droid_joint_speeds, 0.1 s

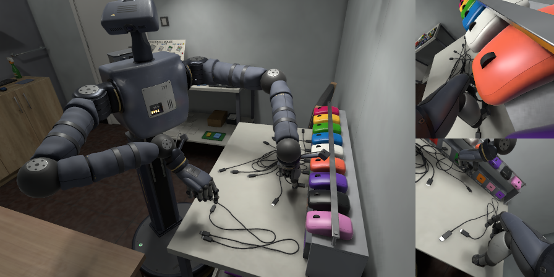R joints 79 44 -98 130 -141 66 -112, 433 -70 82, 0 0 -100, 87 49 0, 50, tips 15 2 124, 15 91 125, 6 43 74, -10 40 66, -21 39 59. L joints 88 24 -111 71 -94 97 -5, 576 236 32, 16 -3 -99, 57 -81 12, 0, tips 18 -37 107, 21 -51 108, 6 -45 63, -10 -43 56, -22 -42 51. Torso joints 689. Base. Camera 947 -409 672, -69 51 -51, 63 77 -8

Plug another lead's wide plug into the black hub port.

[0.00, 0.00, 0.00, 0.00, 0.00, 0.00, 0.00, 0.48, 0.000, 0.000, 0.000, 0.000, 0.000, 0.000, 0.000, 0.000, 0.000, 0.000, 0.000, 0.000, 0.000, 0.000, 0.000, -0.01, -0.03, 0.00, -0.07, 0.00, 0.00, -0.04, 1.00, 0.000, 0.000, 0.000, 0.000, 0.000, 0.000, 0.000, 0.000, 0.000, 0.000, 0.000, 0.000, 0.000, 0.000, 0.000, 0.000, 0.000, 0.000, 0.00]
